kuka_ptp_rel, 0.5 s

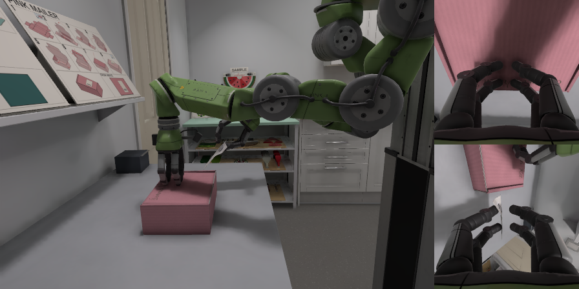R joints -9 -58 60 119 21 -91 34, 440 -162 1028, 72 2 -70, 70 2 72, 17, tips 18 -20 146, 18 12 146, -18 13 145, -18 -17 146. L joints -23 20 61 19 44 -125 -22, 575 -11 952, 0 0 -100, -2 100 0, 13, tips 19 15 145, 18 -14 144, -18 -14 144, -18 15 144. Torso joints 744. Base. Camera 377 717 1215, 9 -97 -22, -100 -8 -4

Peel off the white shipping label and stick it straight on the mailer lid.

R: PTP_REL {A1 0.57, A2 1.94, A3 -2.01, A4 1.34, A5 1.15, A6 -1.71, A7 0.03}
R: GRIP(17.8)
R: SET_index({index_x 0.0, index_y 1.0, index_z 0.2})
L: PTP_REL {A1 -0.02, A2 -0.15, A3 0.12, A4 0.10, A5 -0.17, A6 -0.03, A7 0.03}
L: GRIP(27.2)
L: SET_thumb({thumb_x 0.0, thumb_y 4.8, thumb_z 1.3})
L: SET_index({index_x 0.0, index_y -3.5, index_z 1.4})
L: SET_middle({middle_x 0.0, middle_y -8.4, middle_z 2.9})
L: SET_ring({ring_x 0.0, ring_y 7.9, ring_z 2.9})
